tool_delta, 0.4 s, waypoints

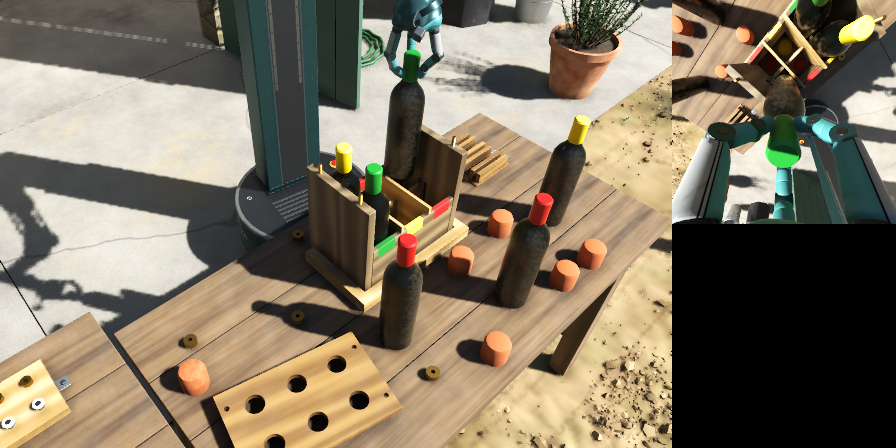R 150 613 1032, 0 100 0, -83 0 55, 26, tips 0 -21 152, 18 10 152, -19 11 151. Base. Camera 1037, 0 72 70, 100 0 0

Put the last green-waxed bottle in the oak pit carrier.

R500503575499499500485t500526486i476477481m522482485 B500500500
